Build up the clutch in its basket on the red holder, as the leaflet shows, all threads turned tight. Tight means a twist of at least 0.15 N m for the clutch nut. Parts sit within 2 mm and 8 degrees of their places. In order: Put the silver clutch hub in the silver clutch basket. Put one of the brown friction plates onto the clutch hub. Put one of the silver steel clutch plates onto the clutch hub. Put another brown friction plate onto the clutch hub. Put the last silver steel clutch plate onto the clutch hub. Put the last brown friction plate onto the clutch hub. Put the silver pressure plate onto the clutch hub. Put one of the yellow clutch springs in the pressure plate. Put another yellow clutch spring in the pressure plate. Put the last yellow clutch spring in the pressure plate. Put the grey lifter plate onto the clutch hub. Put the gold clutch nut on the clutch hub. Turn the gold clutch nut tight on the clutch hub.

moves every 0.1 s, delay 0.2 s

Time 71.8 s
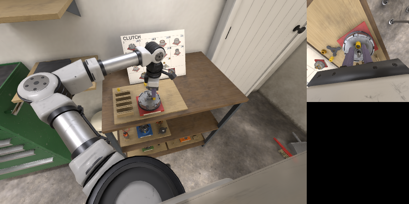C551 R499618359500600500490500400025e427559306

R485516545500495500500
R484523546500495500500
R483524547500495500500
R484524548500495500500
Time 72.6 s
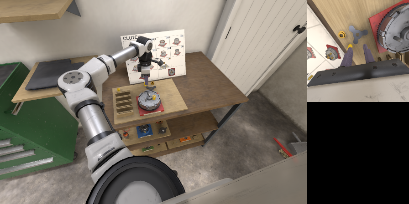C551 R487628396500600499505499400032e440566319

hold
R500500501
hold
R500501500
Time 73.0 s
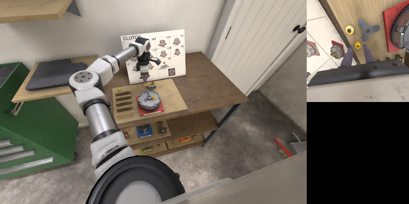C551 R485631402500600499508499400032e445569322

R499507500
R499512500
R500514500
R500513500
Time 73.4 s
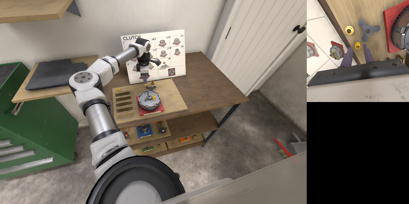C551 R485633402500600499508499400032e445569322

R500508500
R500503500
hold
R500500500500500500468
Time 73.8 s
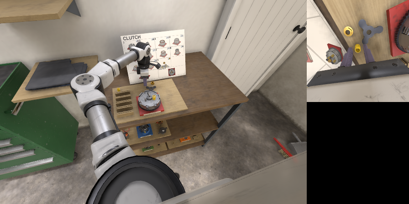C551 R485637402500600499508499400032e445572322

hold
hold
hold
hold
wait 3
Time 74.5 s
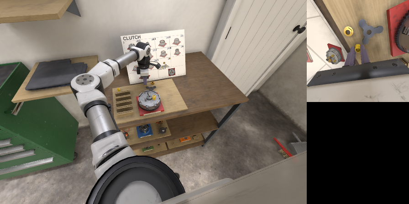C551 R485637402500600499508499400016e445572322

R500487499
R500473496500499500500
R501466483500495500500
R502469469500490500500
R502474458499486500500
